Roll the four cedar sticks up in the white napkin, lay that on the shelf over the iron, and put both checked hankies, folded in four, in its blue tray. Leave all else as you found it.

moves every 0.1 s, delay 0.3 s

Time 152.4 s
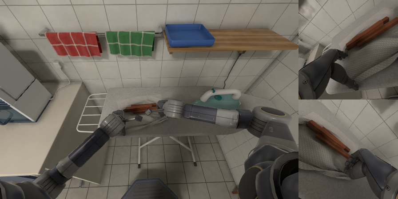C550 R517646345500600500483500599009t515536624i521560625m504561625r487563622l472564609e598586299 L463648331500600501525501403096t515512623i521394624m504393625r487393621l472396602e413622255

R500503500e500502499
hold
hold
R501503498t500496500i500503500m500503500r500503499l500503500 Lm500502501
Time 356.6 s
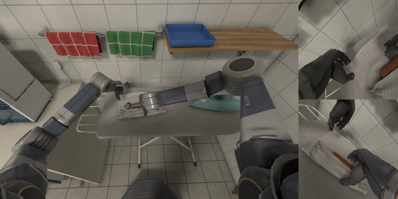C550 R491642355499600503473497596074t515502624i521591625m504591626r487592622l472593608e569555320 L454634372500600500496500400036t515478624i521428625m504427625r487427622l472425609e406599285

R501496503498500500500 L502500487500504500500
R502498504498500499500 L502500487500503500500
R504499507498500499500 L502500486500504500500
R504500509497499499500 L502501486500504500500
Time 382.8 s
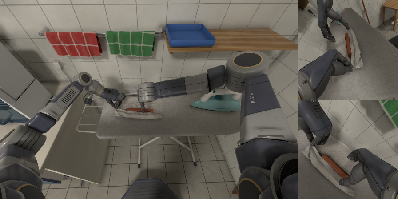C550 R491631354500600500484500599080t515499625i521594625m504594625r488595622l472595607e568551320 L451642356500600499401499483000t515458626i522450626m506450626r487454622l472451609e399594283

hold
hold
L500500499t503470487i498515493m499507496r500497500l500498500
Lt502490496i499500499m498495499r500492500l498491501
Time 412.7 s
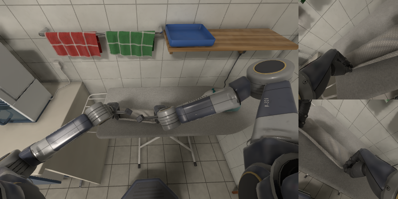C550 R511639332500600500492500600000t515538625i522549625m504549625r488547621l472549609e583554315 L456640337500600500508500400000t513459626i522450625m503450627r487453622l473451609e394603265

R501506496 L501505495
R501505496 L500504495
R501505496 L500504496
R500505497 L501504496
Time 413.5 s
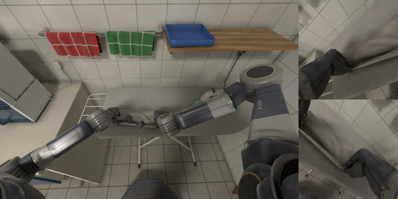C550 R511645329500600500492500600000t515538625i522549625m504549625r488547621l472549609e582558316 L457645333500600500508500400000t513459626i522450625m503450627r487453622l473451609e394606261

hold
hold
hold
hold
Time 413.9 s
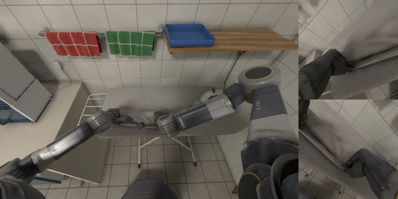C550 R511646328500600500492500600000t515538625i522549625m504549625r488547621l472549609e582559316 L457647332500600500508500400000t513459626i522450625m503450627r487453622l473451609e394606260

hold
hold
hold
hold
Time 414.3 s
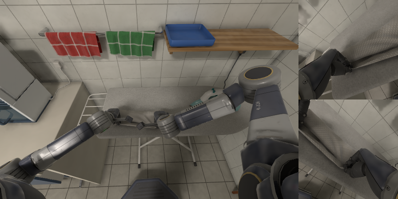C550 R511646328500600500492500600000t515538625i522549625m504549625r488547621l472549609e582559316 L457647332500600500508500400000t513459626i522450625m503450627r487453622l473451609e394606260

hold
hold
hold
hold
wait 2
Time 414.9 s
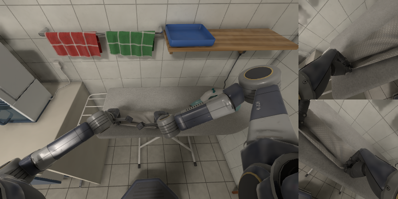C550 R511646328500600500492500600000t515538625i522549625m504549625r488547621l472549609e582559316 L457646332500600500508500400000t513459626i522450625m503450627r487453622l473451609e394606260

hold
hold
hold
hold
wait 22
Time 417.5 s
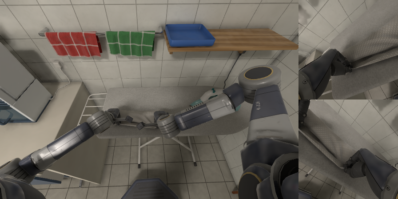C550 R511646328500600500492500600000t515538625i522549625m504549625r488547621l472549609e582559316 L457647332500600500508500400000t513459626i522450625m503450627r487453622l473451609e394606260

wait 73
L500499497
L500499495
L500499494
L500499493
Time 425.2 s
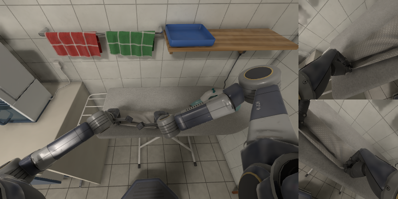C550 R511646328500600500492500600000t515538625i522549625m504549625r488547621l472549609e582559316 L457646332500600500508500400000t513459626i522450625m503450627r487453622l473451609e394606260

L500499492
L500499492
L500500493
L500500493e497497499
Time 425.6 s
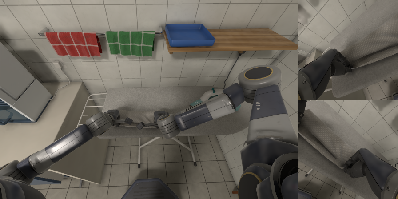C550 R511646328500600500492500600000t515538625i522549625m504549625r488547621l472549609e582559316 L456646330500600500508500400000t513459626i522450625m503450627r487453622l473451609e394606259

L500499494
L500499495
L500499496
hold
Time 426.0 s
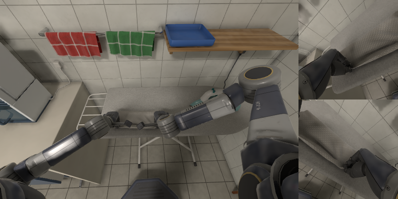C550 R511646328500600500492500600000t515538625i522549625m504549625r488547621l472549609e582559316 L456646327500600500508500400000t513459626i522450625m503450627r487453622l473451609e393606257

hold
hold
hold
hold
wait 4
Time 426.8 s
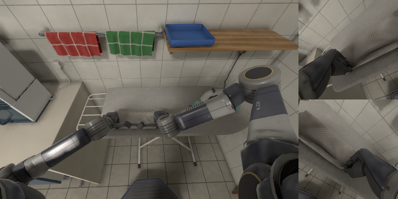C550 R511646328500600500492500600000t515538625i522549625m504549625r488547621l472549609e582559316 L456646326500600500508500400000t513459626i522450625m503450627r487453622l473451609e393606256

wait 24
Rt503526488i497488494m500496497r500502501l500502500 Lt505471488i498514494m502509495r500498500l499498501
R500500498t502510496i499502500m500506500r499509501l499510501 L500500498t503489495i499501498m501497497r499490501l497491501
Rt501493499i500513500m500515500r499520502l499516501 L501500497t502509499i499487501m501490498r500485500l499482501
R501500498t501486501i502516500m500516501r500515500l500516500 Lt502515499i499483501m500486499r500484500l500480500
R501499498t501483501i501516499m500513501r501508499l501509499 L500499498t503518499i499483499m500486500l502489499
R500499497t500491501i500508500m500506501r501505499l501506499 L500499497t501510500i500492499m500492500r500493500l501496499
R500500497i500502500m500502500 L500500496t500503500i500498499
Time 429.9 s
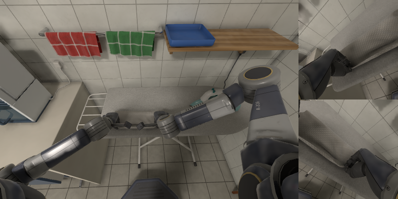C550 R511646328500600500492500600000t514541623i521554626m504555624r487557622l471558610e582559316 L456646326500600500508500400000t513459624i521447625m504445625r487444622l471442610e393606256

R500500496i500499500 L500500496
R501499495t500501500i500499500l500501500 L501499496
R501499496 L501499496
R501500496 L501500496
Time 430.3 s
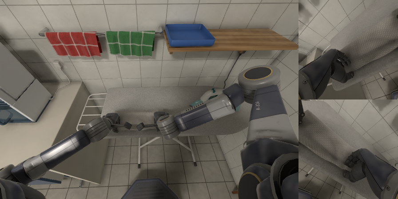C550 R511646327500600500492500600028t515525625i521569625m504568626r488567622l472569609e582559316 L456646325500600500508500400028t516475624i521432625m504432625r487432622l472431609e392606255

R500500495 L501500496
R500500495 L501499495
R501499496 L500499495
R501499495 L500499495
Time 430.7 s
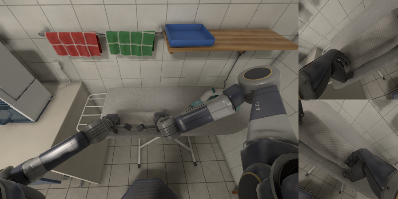C550 R511646326500600500492500600027t515526625i521568625m504568625r488568622l472569609e582560316 L456646324500600500508500400027t515474624i521432625m504432625r487432622l472430609e392606254

R501498495 L500499495
R500498494 L501499494
R500498494 L501499493
R501499494 L501499494
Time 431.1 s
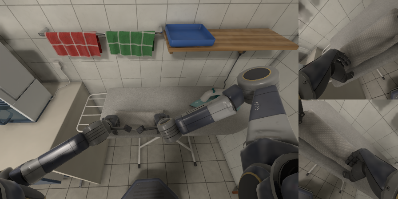C550 R512646324500600500492500600026t515526625i521568625m504568625r488568622l472569609e582560316 L457646322500600500508500400027t515474624i521432625m504432625r487432622l472430609e392606253

R501498494 L500498494
R501492495 L500492494
R500486497 L498486496
R499481499e502491499 L496481498
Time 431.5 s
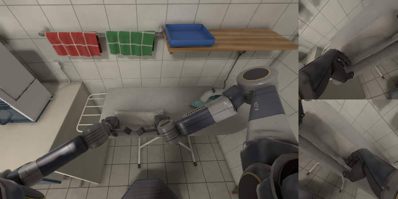C550 R512646322500600500492500600026t515526625i521568625m504568625r488568622l472569609e581560316 L457646320500600500508500400027t515474624i521432625m504432625r487432622l472430609e392606252

R497479501 L494478500
R495478505 L493477502
R492478509 L491478504
R491480510 L489480504
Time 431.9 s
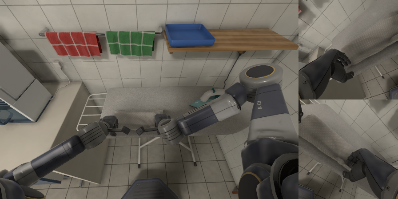C550 R511640321500600500492500600026t515526625i521568625m504568625r488568622l472569609e582558316 L456640318500600500508500400027t515474624i521432625m504432625r487432622l472430609e391605252

R491483509 L490483503
R495490505 L494490501
L498497500
R501499499
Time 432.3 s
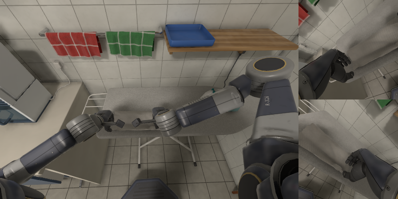C550 R508631324500600500492500600026t515526625i521568625m504568625r488568622l472569609e581551316 L452631320500600500508500400027t515474624i521432625m504432625r487432622l472430609e389602253

hold
hold
hold
hold
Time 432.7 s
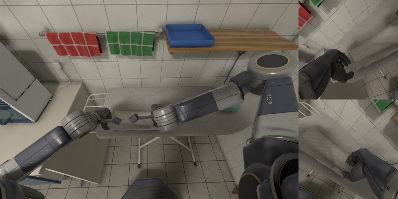C550 R507629326500600500492500600026t515526625i521568625m504568625r488568622l472569609e581550316 L450629320500600500508500400027t515474624i521432625m504432625r487432622l472430609e388601253

R501500499
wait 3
R500497500t500492500i500508500m500508500r500508500l500509500 L492495499t500505500i500495500m500496500r500495500l500495500e494494495
R500493501t500483500i500516500m500516500r500516500l500517500 L482491498501500500500e490490486
R501491502t500476500i500523500m500519501r500523500l500519499 L477489497
R501490501t500475500i500524500m500522500r500520501l501518496 L475488497502500500500
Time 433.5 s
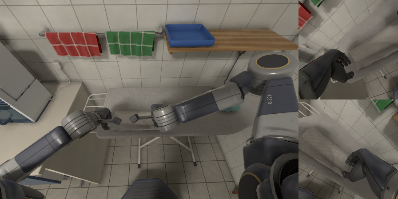C550 R507629326500600500492500600026t515526625i521568625m504568625r488568622l472569609e581550316 L450629320500600500508500400027t515474624i521432625m504432625r487432622l472430609e388601253

R501489501m500517500r500516499 L472486498m500499500
R501489502 L471485498501500500500
R501489503r500504499 L470485498502500501500
R502489503l500501500 L469485497e494487473
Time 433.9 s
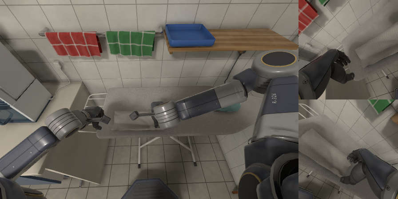C550 R507625327500600500492500600073t515502625i521592626m504589626r488591622l472591608e582547315 L440624320500600502508502400036t515479624i521427625m504428625r487427622l472426609e384597245

R502488502 L468485497502500500500e496486474
R501488502l500501500 L468485498502500500500
R501488502l499502499 L469485497502500500500
R501489503 L471485497
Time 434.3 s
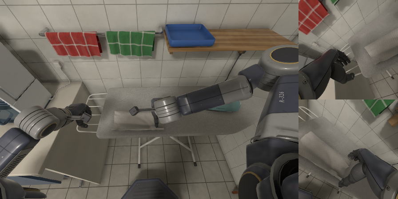C550 R508620328500600500492500600091t515494625i521599626m504599626r488600621l473597606e583544314 L427618319500600504508504400037t515479624i521427625m504427625r487427622l472426609e381592233

R501490503 L473486498501500500500
R501490502l500502499 L475488498502500500500
R502491501 L477489498e500493489
R502492501 L481490498e498492492
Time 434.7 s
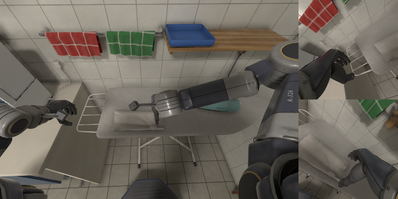C550 R508615330500600500492500600091t515494625i521599626m504599626r488600621l472598606e585540313 L413611318500600507508507401037t515479624i521427625m504427625r487427622l472426609e381587223

L490494498
L498498499
hold
hold
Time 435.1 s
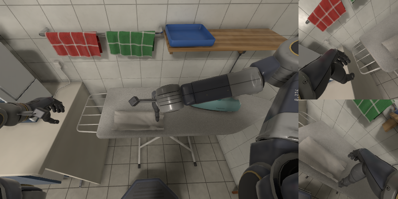C550 R508611331500600500492500600091t515494625i521599626m504599626r488600621l473598606e586538311 L402606318500600508508508401037t515479624i521427625m504427625r487427622l472426609e381585218

hold
hold
hold
hold
hold
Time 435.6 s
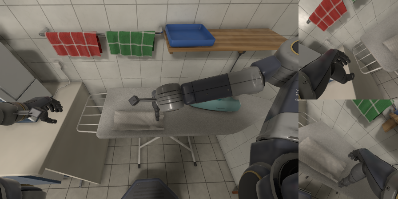C550 R508611331500600500492500600091t515494625i521599626m504599626r488600621l473598606e586538311 L401606318500600508508508401037t515479624i521427625m504427625r487427622l472426609e381584217

hold
R499501497499501501500 L502499498
R497504495496503504500
R494508493493505507500e502507501
R491510492490506510500e502506500
R487512489487508513500e502510501
R484513487485512515500e503513502
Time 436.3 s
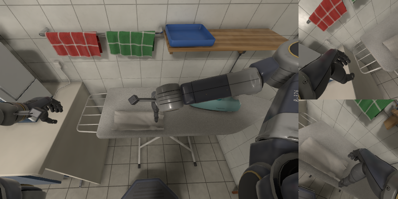C550 R506613330496600495495504600091t515494625i521599626m504599626r488600621l473598606e586539312 L402606318500600508508508401037t515479624i521427625m504427625r487427622l472426609e381584217

R481513486482515518500e503513501
R478511485479517521500e506514499
R475508486477520523500e505516499
R472505488474524524500e503517500
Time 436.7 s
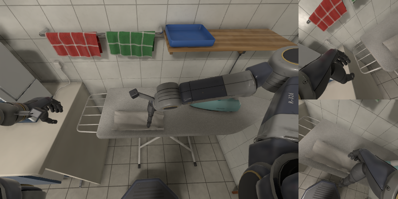C550 R499618324473594477507526596091t515494625i521599626m504599626r488600621l473598606e587544312 L402606318500600508508508401037t515479624i521427625m504427625r487427622l472426609e381584217

R470501492471528525500e503520500
R469496499468531527500e505523498 Le500499500
R470492506466533528500e506525497
R469485511464533529500e503524498
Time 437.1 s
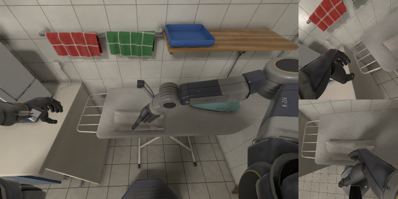C550 R485621318433564462521565573091t515494625i521599626m504599626r488600621l473598606e589551312 L402606318500600508508508401037t515479624i521427625m504427625r487427622l472426609e381585217

R466473511464530531500e500523499
R463459509466526533500e495522501
R464450509467524534500e491523502
R471449515467524534500e490524502
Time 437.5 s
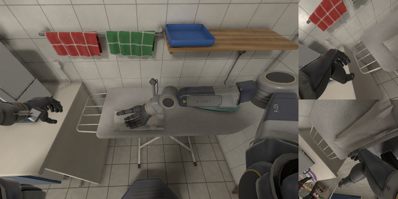C550 R469613322402511485508598518091t515494625i521599626m504599626r488600621l473598606e591560311 L401606318500600508508508401037t515479624i521427625m504427625r487427622l472426609e381584217

R482455524466525532500
R493466531464527530500e489525500
R502480536462528527500e488528498 L501499500
R510497538460529524500e487526498
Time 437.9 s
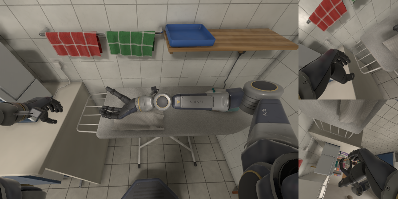C550 R455591331412464531456586474091t515494625i521599626m504599626r488600621l473598606e587569312 L402606318500600508508508401037t515479624i521427625m504427625r487427622l472426609e381584217

R516514535459530520500e487523498
R521531528458530516500e487524496
R524545518457530512500e487524495
R526550507455530511500e486520496
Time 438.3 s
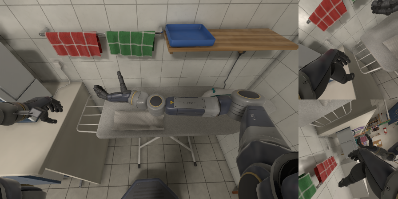C550 R458586350452473584415539464091t515494625i521599626m504599626r488600621l473598606e582580312 L401606318500600508508508401037t515479624i521427625m504427625r487427622l472426609e381584217

R525542499457530515500e487514498
R522526497463531519500e488509500
R518512497470530521500e489505501
R516505496475529522500e491501502
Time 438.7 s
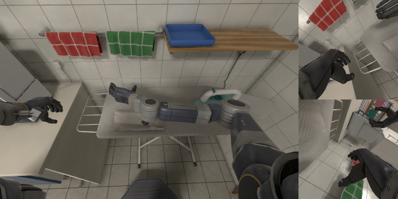C550 R470608358496532595400505494091t515494625i521599626m504599626r488600621l473598606e576590310 L402606318500600508508508401037t515479624i521427625m504427625r487427622l472426609e381584217

R515504494477529521500e492501502
R514503493479528519500e491502501
R512503492482527518500e491502501
R511503491484526516500e492502501
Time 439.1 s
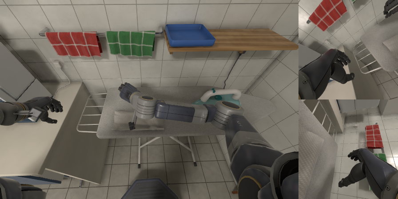C550 R479615355516573566411481542091t515494625i521599626m504599626r488600621l473598606e572593310 L402606318500600508508508401037t515479624i521427625m504427625r487427622l472426609e381584217

R510502490485524514500e492502501
R509501490487523513500e493501501
R508501490489521512500e494501501
R508500491490519510500e495501501
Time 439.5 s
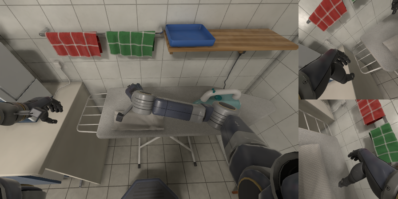C550 R483618351515592536442479579091t515494625i521599626m504599626r488600621l473598606e569594311 L402606318500600508508508401037t515479624i521427625m504427625r487427622l472426609e381584217

R507499492492517508500e495501501
R506500492493515506500e495501501
R505500493494513505500e496501500
R505499494496510504500e497500500
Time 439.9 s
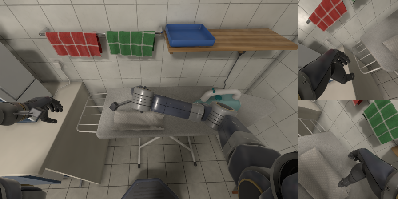C550 R486618346507599516473487595091t515494625i521599626m504599626r488600621l473598606e566595311 L402606318500600508508508401037t515479624i521427625m504427625r487427622l472426609e381584217

R504499496497507503500e499500500
R503499497498505502500e499500501
R502500498499503501500
hold
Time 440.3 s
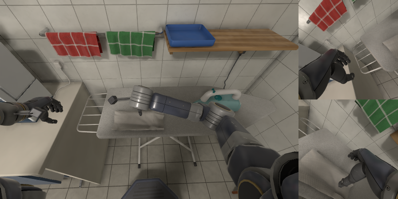C550 R488619343501600507492493599091t515494625i521599626m504599626r488600621l473598606e564595311 L402606318500600508508508401037t515479624i521427625m504427625r487427622l472426609e381584217

R501499499
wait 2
R500509500t500504500i500496500m500497500r500496500l500499501
R499519501499500500500
R499521501499501500500t500499500i499500500m500501500
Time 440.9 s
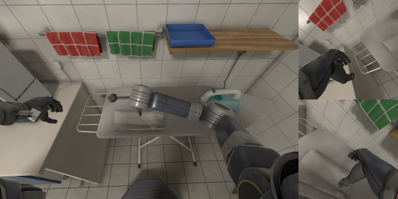C550 R488618343500600505496495600091t515494625i521599626m504599626r488600621l473598606e564595311 L402606318500600508508508401037t515479624i521427625m504427625r487427622l472426609e381584217

R498520501499501501500t500507501i500497501m500498500
R498519501t500501500i500499500m500499500
R499518501t500507501i500496501e501504497
R499516500499501500500t500515501i500492501m500496500
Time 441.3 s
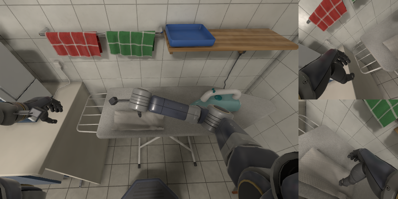C550 R488625343500600504496496600085t515497625i521596626m504597626r488596621l473597606e564598309 L402606318500600508508508401037t515479624i521427625m504427625r487427622l472426609e381584217

R500515500t501526500i499487501m500493500
R500514500t501521499
R500513500500500500500t500484498i500509499m500503500
R500511499499500500500i501513498
